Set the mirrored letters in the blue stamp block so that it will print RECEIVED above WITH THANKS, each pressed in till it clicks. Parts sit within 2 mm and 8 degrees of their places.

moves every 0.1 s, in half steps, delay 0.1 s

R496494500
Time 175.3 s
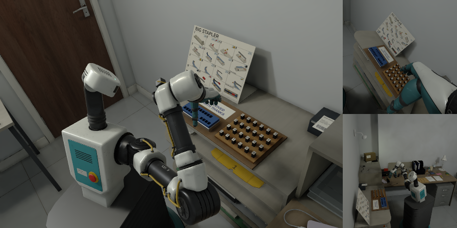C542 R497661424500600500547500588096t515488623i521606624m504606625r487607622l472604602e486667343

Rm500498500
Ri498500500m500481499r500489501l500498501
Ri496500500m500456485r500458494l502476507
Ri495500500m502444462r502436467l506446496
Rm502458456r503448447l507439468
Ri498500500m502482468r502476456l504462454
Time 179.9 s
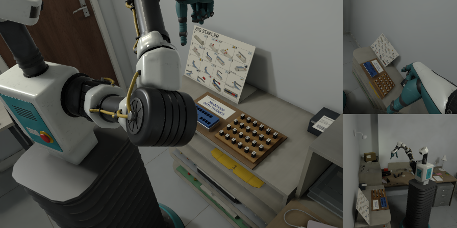C542 R497583423501600501547499588072t515488623i516605624m506544574r490540567l479539559e478576332

R499478506e544514519
R500486509e521506511
hold
R495494504
hold
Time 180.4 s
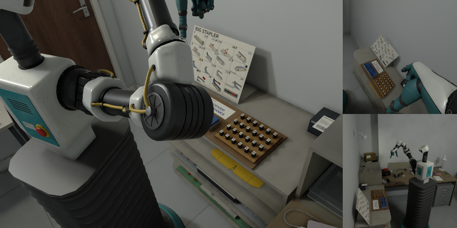C542 R497580424500600501547500588072t515488623i516605624m506544574r490540567l479539559e484575334

hold
hold
B498499503
B490496514
B478492529
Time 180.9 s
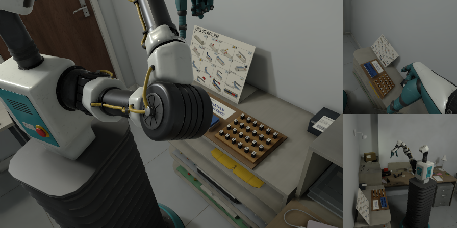C542 R497580424500600500546500589072t515488623i516605624m506544574r490540567l479539559e484575334

B468488543
B463486550
B462486551
B466488545
B475491534
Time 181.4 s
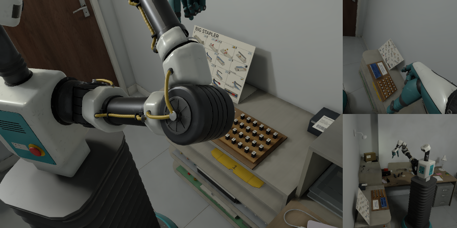C542 R492580422500600501533499594072t515488623i516605624m506544574r490540567l479539559e493576332

B488495518
hold
hold
hold
hold
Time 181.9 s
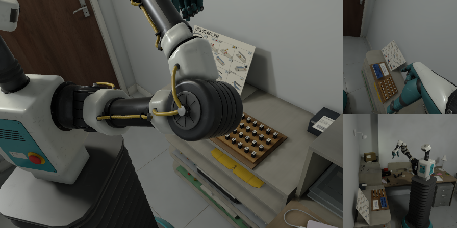C542 R491581424500600500527500596072t515488623i516605624m506544574r490540567l479539559e496574332

hold
hold
hold
hold
hold
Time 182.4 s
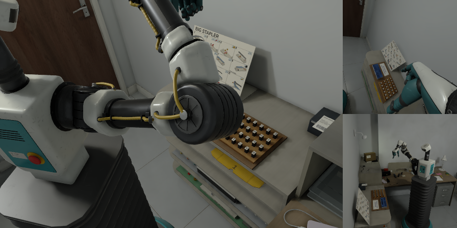C542 R490580422500600501527499596072t515488623i516605624m506544574r490540567l479539559e496575332

hold
R499494511
R507496522502502501500
R519500537504502502500
R530506556508502502500
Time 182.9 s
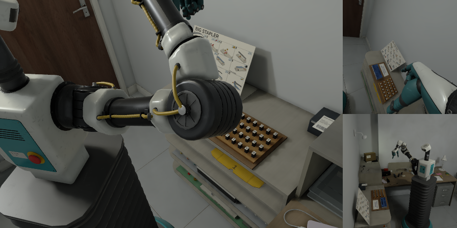C542 R492580425499600501528499596072t515488623i516605624m506544574r490540567l479539559e496574332

R539514572510504503500
R546524585509508505500
R554536591509510505500
R559550596509512505500
R564566598511514506500
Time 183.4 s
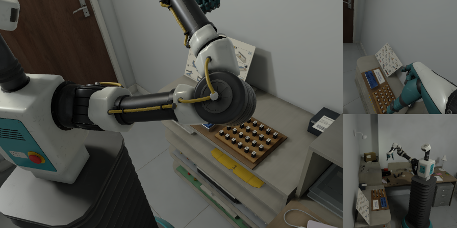C542 R505588444495599509533493594072t515488623i516605624m506544574r490540567l479539559e506583346

R569584597511516506500
R569604590508518506500
R569620576506520505500
R563630562503522504500
R556638545501522503500
